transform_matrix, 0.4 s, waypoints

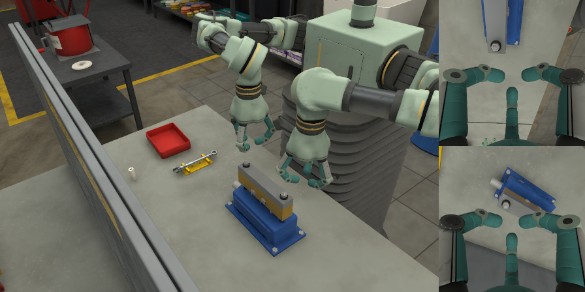R 463 46 233, -1 0 -100, -1 100 0, 27, tips 0 -24 133, 17 10 133, -17 10 133. L 437 217 216, 0 0 -100, -83 -55 0, 27, tips 0 24 133, 17 -10 132, -17 -10 132. Base. Camera 893 621 777, -40 -69 -60, -83 55 -7
right matrix: -1.000 -0.007 -0.005 0.463 -0.007 1.000 -0.002 0.046 0.005 -0.002 -1.000 0.233; gripper: 0.027; thumb: 0.000 -0.024 0.133; index: 0.017 0.010 0.133; middle: -0.017 0.010 0.133
left matrix: 0.555 -0.832 0.000 0.437 -0.832 -0.555 -0.003 0.217 0.002 0.002 -1.000 0.216; gripper: 0.027; thumb: 0.000 0.024 0.133; index: 0.017 -0.010 0.132; middle: -0.017 -0.010 0.132
base: 0.000 0.000 0.000

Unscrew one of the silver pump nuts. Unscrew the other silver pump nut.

right matrix: -1.000 -0.008 -0.004 0.467 -0.008 1.000 -0.001 0.042 0.004 -0.001 -1.000 0.219; gripper: 0.023; thumb: 0.000 -0.020 0.133; index: 0.018 0.010 0.132; middle: -0.017 0.010 0.132
left matrix: 0.534 -0.846 -0.002 0.448 -0.846 -0.534 -0.004 0.207 0.002 0.004 -1.000 0.210; gripper: 0.020; thumb: 0.000 0.020 0.132; index: 0.016 -0.009 0.132; middle: -0.016 -0.009 0.132
